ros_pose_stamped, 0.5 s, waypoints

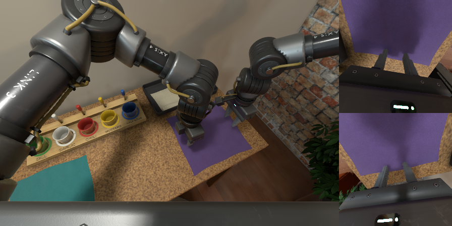R 467 -244 885, 0 0 -100, 92 40 0, 40. L 388 -64 884, 0 1 -100, -92 -39 0, 42. Base. Head 0 56. Camera 122 0 1439, 56 0 -83, 0 -100 0
right_pose: {position: {x: 0.4666, y: -0.2445, z: 0.8854}, orientation: {x: 0.549, y: 0.836, z: 0.000, w: 0.001}}
right_gripper: {position: 0.0397}
left_pose: {position: {x: 0.3882, y: -0.0644, z: 0.8839}, orientation: {x: -0.834, y: 0.552, z: 0.001, w: 0.002}}
left_gripper: {position: 0.0420}
base: {forward: 0.0000, left: 0.0000, turn_left: 0.000}
head: {pan: 0.001, tilt: 0.978}

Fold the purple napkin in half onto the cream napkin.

right_pose: {position: {x: 0.4628, y: -0.2460, z: 0.8776}, orientation: {x: 0.549, y: 0.836, z: 0.000, w: 0.001}}
left_pose: {position: {x: 0.3852, y: -0.0660, z: 0.8757}, orientation: {x: -0.834, y: 0.552, z: -0.001, w: -0.001}}
head: {pan: 0.002, tilt: 0.978}
